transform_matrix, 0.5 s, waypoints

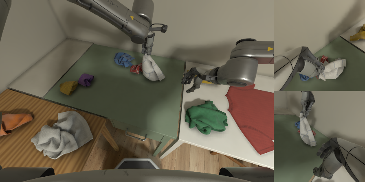R 499 -250 934, -2 26 -97, 100 5 0, 40, tips 14 23 134, 25 79 135, 6 79 135, -11 80 132. L 672 -61 1008, -12 3 -99, -95 28 13, 0, tips 19 -52 133, 27 -56 136, 4 -46 132, -11 -50 131. Base. Head 0 53. Camera 130 -3 1394, 59 0 -80, 0 -100 0
right matrix: -0.052 0.998 -0.017 0.499 0.965 0.055 0.257 -0.250 0.257 -0.003 -0.966 0.934; gripper: 0.040; thumb: 0.014 0.023 0.134; index: 0.025 0.079 0.135; middle: 0.006 0.079 0.135; ring: -0.011 0.080 0.132
left matrix: -0.278 -0.953 -0.121 0.672 -0.961 0.276 0.031 -0.061 0.004 0.125 -0.992 1.008; gripper: 0.000; thumb: 0.019 -0.052 0.133; index: 0.027 -0.056 0.136; middle: 0.004 -0.046 0.132; ring: -0.011 -0.050 0.131
base: 0.000 0.000 0.000
head: 0.000 0.930

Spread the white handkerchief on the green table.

right matrix: -0.052 0.999 -0.017 0.499 0.965 0.055 0.256 -0.250 0.257 -0.003 -0.967 0.934; gripper: 0.039; thumb: 0.014 0.022 0.134; middle: 0.006 0.078 0.135; ring: -0.011 0.079 0.132
left matrix: -0.263 -0.955 -0.136 0.667 -0.965 0.261 0.036 -0.053 0.001 0.141 -0.990 1.013; thumb: 0.023 -0.085 0.114; index: 0.019 -0.031 0.123; middle: 0.005 -0.042 0.129; ring: -0.011 -0.052 0.131
head: 0.001 0.931
